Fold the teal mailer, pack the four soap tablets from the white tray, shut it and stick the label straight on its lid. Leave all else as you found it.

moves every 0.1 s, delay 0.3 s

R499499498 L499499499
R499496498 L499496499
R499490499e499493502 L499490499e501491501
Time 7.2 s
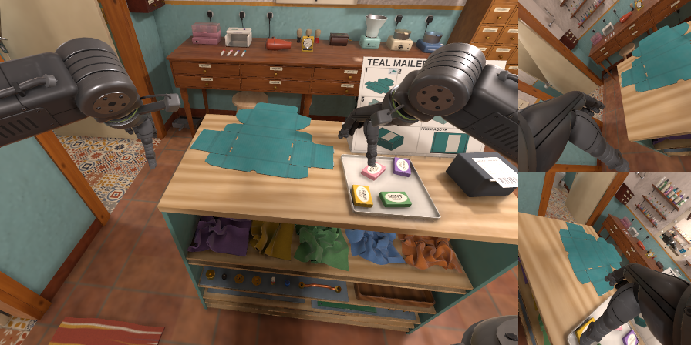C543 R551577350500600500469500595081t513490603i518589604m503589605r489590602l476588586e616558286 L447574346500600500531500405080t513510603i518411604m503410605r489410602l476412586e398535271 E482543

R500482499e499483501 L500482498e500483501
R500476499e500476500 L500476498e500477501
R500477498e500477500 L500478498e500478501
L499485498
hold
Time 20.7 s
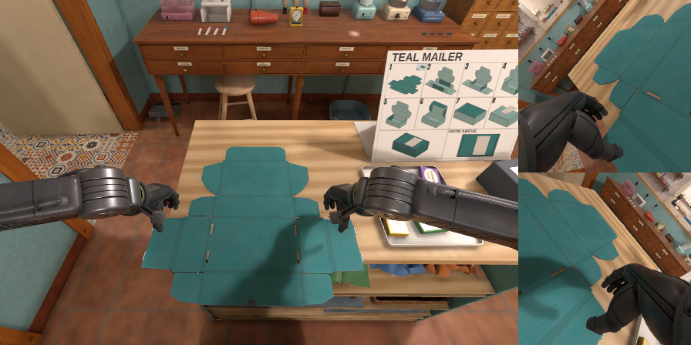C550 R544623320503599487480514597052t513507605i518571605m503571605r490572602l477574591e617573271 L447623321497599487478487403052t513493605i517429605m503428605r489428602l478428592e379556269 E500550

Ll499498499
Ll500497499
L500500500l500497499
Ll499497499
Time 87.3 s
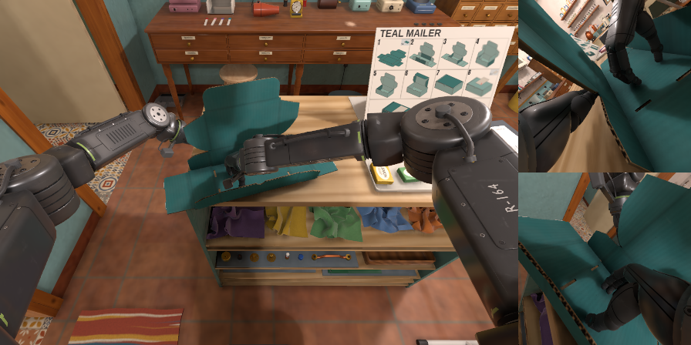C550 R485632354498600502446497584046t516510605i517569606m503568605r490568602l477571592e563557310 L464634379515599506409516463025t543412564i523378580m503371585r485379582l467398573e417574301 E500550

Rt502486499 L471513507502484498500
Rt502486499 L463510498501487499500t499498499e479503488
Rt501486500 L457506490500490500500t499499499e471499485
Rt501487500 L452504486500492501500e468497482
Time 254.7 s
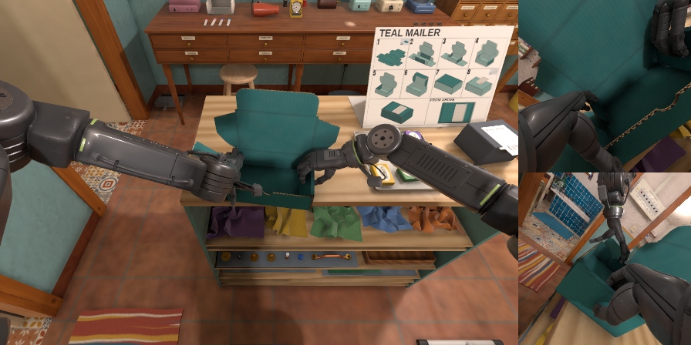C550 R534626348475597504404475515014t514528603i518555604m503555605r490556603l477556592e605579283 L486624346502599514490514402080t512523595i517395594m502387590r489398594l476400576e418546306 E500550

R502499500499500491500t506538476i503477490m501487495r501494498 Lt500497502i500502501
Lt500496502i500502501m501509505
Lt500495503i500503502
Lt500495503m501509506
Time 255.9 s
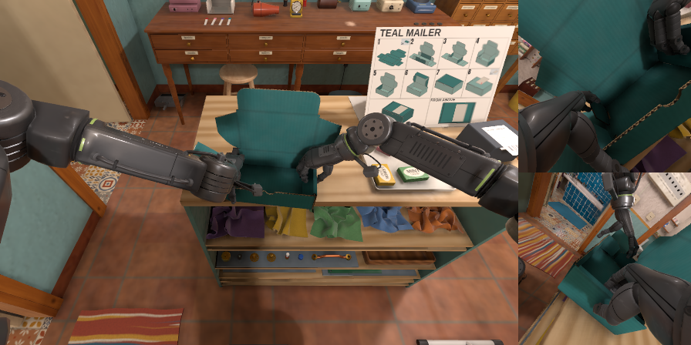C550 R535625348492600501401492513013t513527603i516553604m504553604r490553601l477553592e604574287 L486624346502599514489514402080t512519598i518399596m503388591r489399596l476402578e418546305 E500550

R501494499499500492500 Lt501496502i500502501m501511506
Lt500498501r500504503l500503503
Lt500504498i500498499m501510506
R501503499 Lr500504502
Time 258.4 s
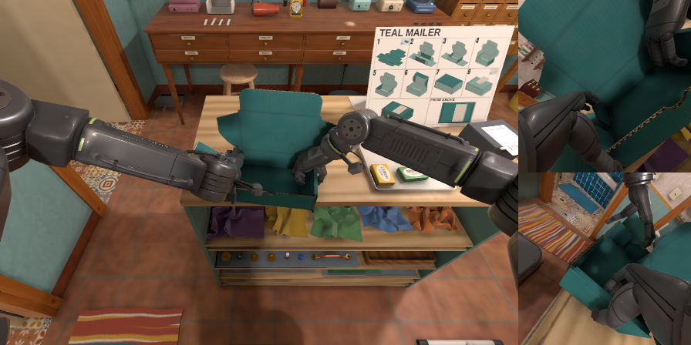C550 R534628348514599498402514514025t512520604i514556603m502558604r489556601l477557592e598571293 L486623347502599516489516402080t513524596i518398596m503392595r489397594l476402577e418546305 E500550

Rt504533484i500484495r501494498l500499500
Rt503525490i500489497m500494498r501495499 L498508497495500500500m501529506
Rt502517494i501494499m500496499r500498500
Rt502518494m500495499r500497499
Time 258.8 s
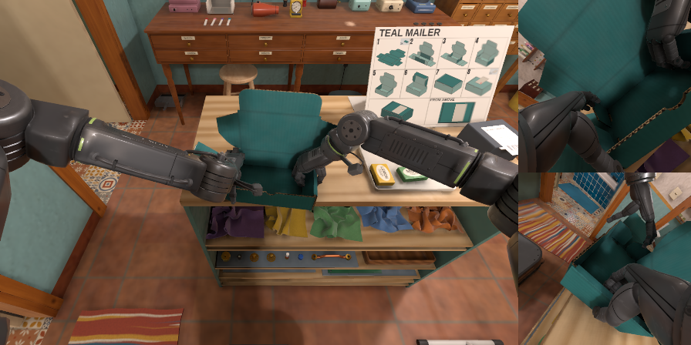C550 R534629348514599498402514514020t513524604i517557604m504558604r489556602l476557592e598572293 L486623347502599516489516402080t513524596i518398596m502396596r489397594l476401577e418545306 E500550

Rt504532485i500485496m500491497r500494498 Lm501527506
R498500500t506540476i499480492m500488495r500493498
Rt506541475i499480492m500488495
Rt507543474i500478491m500485495l500497500 Lm502526506
Rr501494498
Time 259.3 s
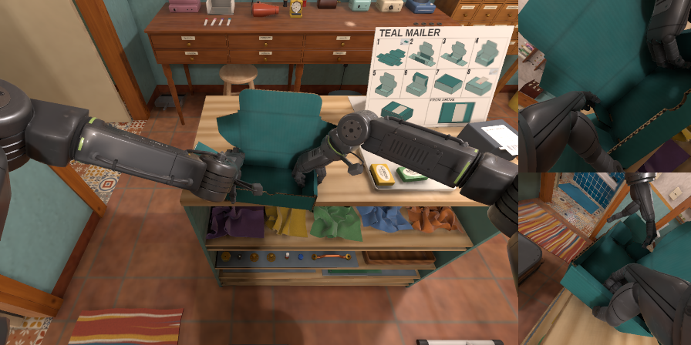C550 R534629348514599498402514514020t513524604i517556605m504557604r490555602l477557592e598572293 L486622347501599516489517402080t513524596i518398596m502398597r489397594l476401577e418545306 E500550

Rt506538476m501489496r501494498
Rt505531479i500479491m501488495r500496499l500497500 Lm500493500
Rt504532479 Lm500480497r500505503
Lm499479495r500506504
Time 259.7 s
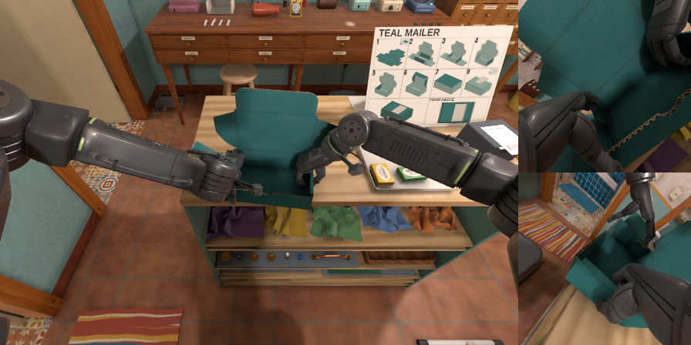C550 R534629348513599498402514514003t514535601i517551603m503551603r490551601l477554592e598572293 L486624346501599515489515402080t513524596i518398596m503415601r489395593l476401577e418546306 E500550

Lm500488496r500507504
R500500500500500501500 Lm500494497r500508505
R502499499501501506500 Lr500509505
R503499499502501511500 Lr500510506
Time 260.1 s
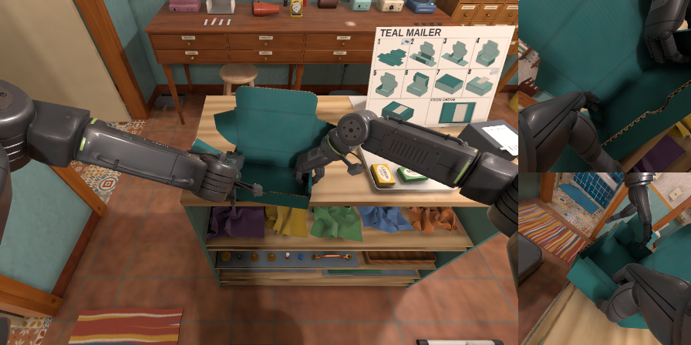C550 R534629348513599498402514514003t514535602i516551604m503551603r489551601l477552592e598572293 L486624346501599514489514402080t513524596i518398596m504403600r489392591l476401577e418546305 E500550

R505499499502501517500 Lr501511506
R506500498503500520500i501479490r501495498 Lr501512506
R507500499503500522500
R507500499503500521500t504531480i501478489m501487494r501494498 Lr500513506
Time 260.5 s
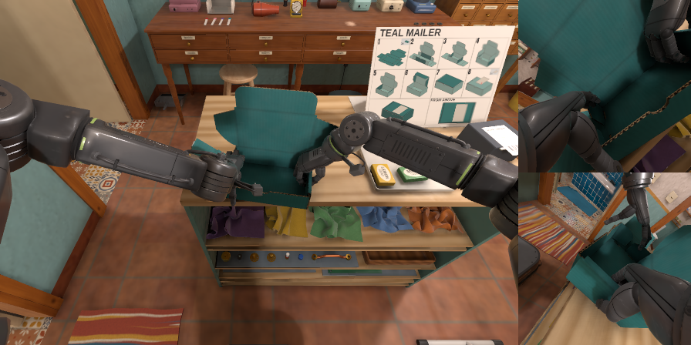C550 R534629348509600499401509514003t513535602i516551604m503551604r489551601l477552592e600572291 L486624346501599514489514402080t513524596i518398596m504397597r489392591l476401577e418546305 E500550

R506499499503501516500t504530480l501497499
Lr499513506
R502499500 Lr498513507
Lr498514507
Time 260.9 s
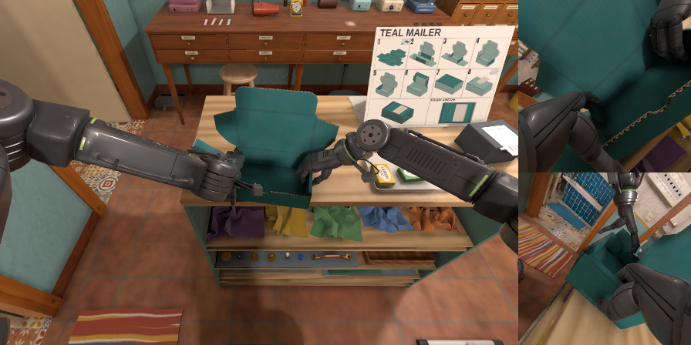C550 R535629348488599501402488513003t513536601i516551604m502551604r490552601l476552592e603577286 L486624346501599514489514402080t513524596i518398596m504397597r491394592l476401577e418546305 E500550

hold
R501499500500501501500t503529481m502486492r501493497 Lr497515507
hold
hold
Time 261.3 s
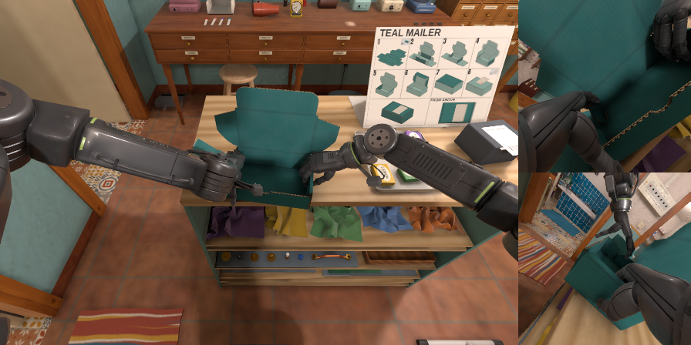C550 R535629348480598503403480513002t513536601i517551604m502551604r490552602l477553592e605579284 L487624346501599514488514402080t513524596i518398596m504397597r491395593l476401577e418545306 E500550

R500499500499501494500e498492506 Lr497515507
R499499500498501488500 Lr496516507
R498500500497501482500t503528482
R497501500497501480500
R498503500498501483500
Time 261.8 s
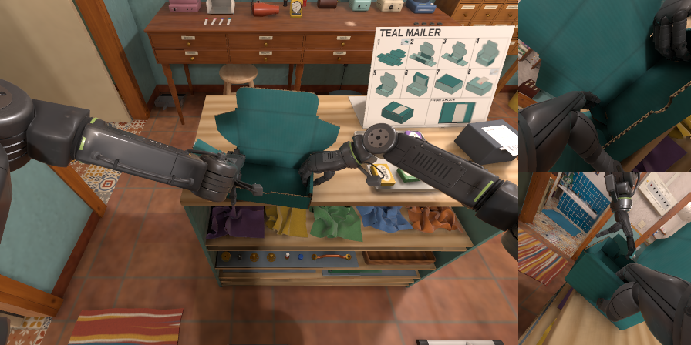C550 R535629348482598502402482513002t513536601i517552604m501551604r490552602l477553592e604579284 L487624346501599514488514402080t513524596i518398596m504397597r491395593l476401577e418545305 E500550

R499504500499501488500 Lr496516506
R500504500
Lr498512504
Lr499507503
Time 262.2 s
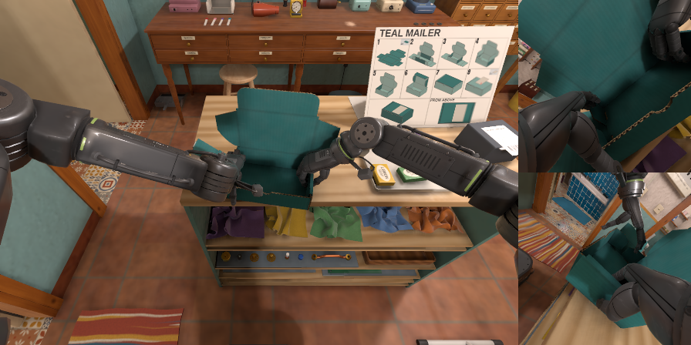C550 R535630348501600499401501513003t513535602i517551604m501551604r490551601l477550591e602575289 L487624346501599514488514402080t513524596i518398596m504397597r490397594l476401577e418546306 E500550

Lr500505502
Lr500504502
Lr500502502
Lr501501501
Lr501499501
R501503500499501499500 Lr501497499
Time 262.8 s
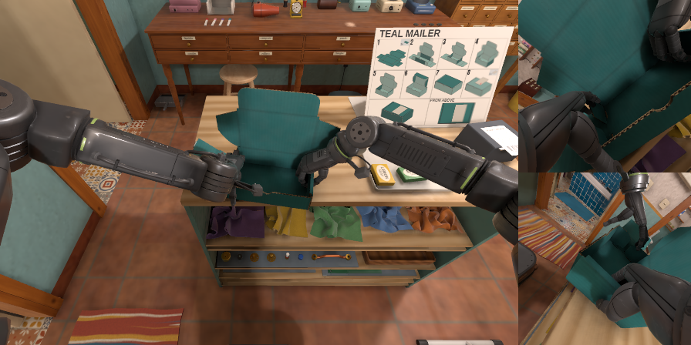C550 R535630348504600499401504513003t513535602i517551604m501550603r490550601l477550591e601574291 L487624346501599514489514402080t513524596i518398596m504397597r488405597l476402577e419546306 E500550

R500504499499501497500 Lr501496498
R499506499499501494500t501530482m503488494 Lr501496498
R498507499499500491500 Lr501496498
R498508499498500490500 Lr501496498
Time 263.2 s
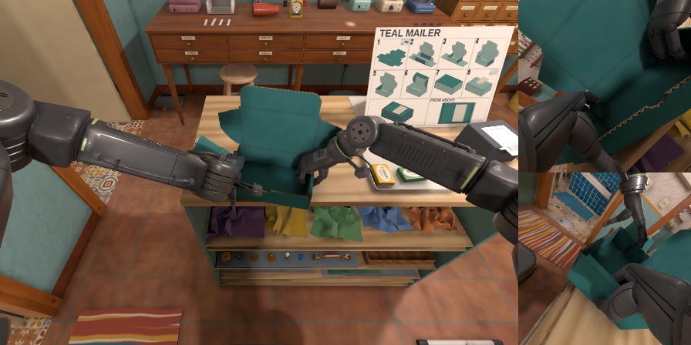C550 R535630348505600498401505514003t513535602i517551604m501550603r490549600l477549591e601574290 L486625346501599513489513401080t513524596i518398596m504397597r489402597l476401577e419546306 E500550

R499508499 Lr500497498
R500508499t502531480i500481491m500489495 Lr500499499
hold
Rt506536474i500482492m500492497r500499500
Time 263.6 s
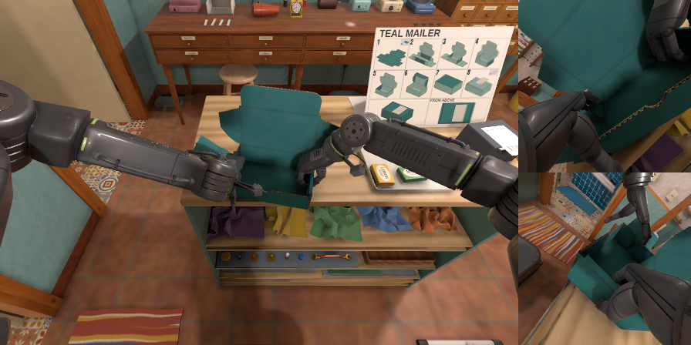C550 R535630349512599497402513514003t513534603i517549603m504549603r490548600l477549591e599573292 L486625346502599512489512401080t513524596i518398596m504397597r490397594l476401577e418546306 E500550

hold
hold
hold
R500505499
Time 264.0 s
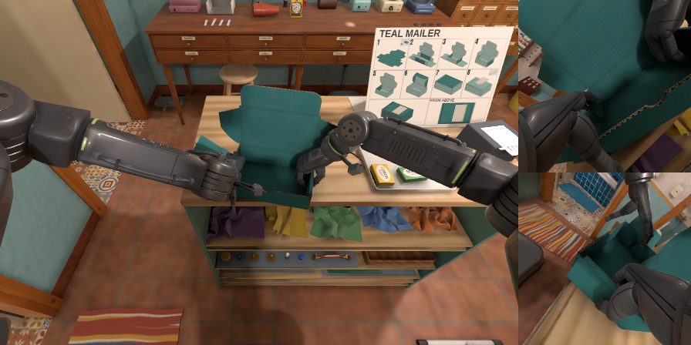C550 R535630349514599497402515514003t514534602i517550603m504550603r490549600l477549591e598572293 L486625346502599512489512401080t513524596i518398596m504397597r490397594l476401577e419546306 E500550

R500502498
R500501498
hold
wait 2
Rt502520490i500490496m500495498r500498500
